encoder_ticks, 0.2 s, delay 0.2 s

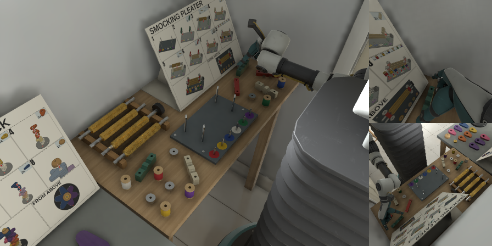R joints 5 14 83 -26 -56 106, 504 -415 66, 55 7 -83, 13 -99 0, 72, tips 15 -12 123, 15 105 124, 6 44 75, -10 40 66, -21 39 60. Torso joints 408. Base. Camera 66 612 789, 40 -58 -71, -80 -60 3
2107,2206,2991,1757,1411,3253,72,15,-12,123,15,105,124,6,44,75,-10,40,66,-21,39,60,408,0,0,2048

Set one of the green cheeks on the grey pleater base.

2108,2198,2964,1740,1433,3270,72,15,-12,123,15,106,124,6,44,75,-10,40,66,-21,39,60,408,0,0,2048
